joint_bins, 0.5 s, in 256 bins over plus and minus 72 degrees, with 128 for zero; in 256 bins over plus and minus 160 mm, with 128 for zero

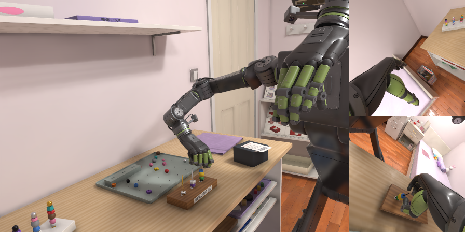R joints 50 69 -67 101 113 -70 -84, 361 -274 83, -1 3 -100, -24 97 3, 11, tips 17 29 106, 17 66 108, 6 44 73, -10 39 63, -22 40 56. L joints 81 42 -41 105 60 -110 43, 509 228 403, 0 0 -100, -100 0 0, 96, tips 15 12 123, 21 -106 124, 4 -106 125, -13 -107 122, -28 -104 102. Torso joints 441. Base. Camera 933 502 511, -51 -83 -22, -84 53 -7

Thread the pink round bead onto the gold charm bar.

130 129 130 130 129 126 130 30 128 128 128 128 128 128 128 128 128 128 129 130 128 128 129 128 128 128 128 128 128 128 255 128 128 128 128 128 128 128 128 128 128 128 128 128 128 128 128 128 128 128
